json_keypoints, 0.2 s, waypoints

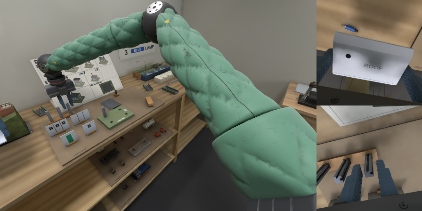R 885 70 74, 0 0 -100, 30 -95 0, 25. L 628 274 160, -16 -5 -99, 31 -95 0, 105. Camera 140 -39 481, 72 -41 -56, -49 -87 1
{"right": {"points": [884.5, 70.1, 194.0, 878.2, 91.5, 74.0, 891.5, 48.9, 74.0]}, "left": {"points": [647.8, 280.6, 278.4, 647.5, 214.7, 160.2, 609.1, 333.8, 160.1]}}

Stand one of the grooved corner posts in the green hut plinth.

{"right": {"points": [885.0, 70.7, 194.5, 881.9, 79.5, 74.4, 888.0, 60.5, 74.5]}, "left": {"points": [648.0, 280.5, 278.5, 646.2, 219.4, 160.2, 610.8, 329.1, 160.3]}}
